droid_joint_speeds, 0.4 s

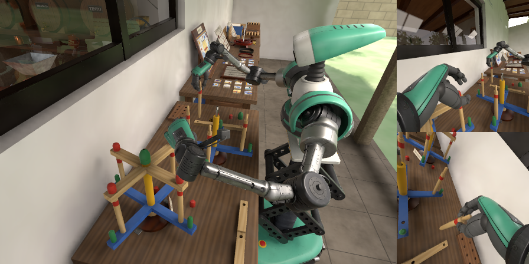R joints 72 41 -38 99 75 -89 -2, 543 -147 282, 1 1 -100, 70 72 1, 10, tips 15 34 124, 24 59 125, 6 58 125, -10 43 56, -22 42 51. L joints 36 71 -1 77 141 -84 -33, 467 385 356, -1 -76 -65, -68 48 -55, 34, tips 15 -23 124, 24 -71 126, 7 -72 125, -10 -41 66, -22 -39 60. Torso joints 249. Base. Camera 317 978 774, 17 -81 -56, -98 -22 2

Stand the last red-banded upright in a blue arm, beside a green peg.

[-0.17, 0.06, 0.04, 0.45, 0.36, -0.02, -0.24, 1.00, 0.000, 0.000, 0.000, 0.000, 0.000, 0.000, 0.000, 0.000, 0.000, 0.000, 0.000, 0.000, 0.000, 0.000, 0.000, 0.00, 0.00, 0.00, 0.00, 0.00, 0.00, 0.00, 0.65, 0.000, 0.000, 0.000, 0.000, 0.000, 0.000, 0.000, 0.000, 0.000, 0.000, 0.000, 0.000, 0.000, 0.000, 0.000, 0.001, 0.000, 0.000, 0.000]
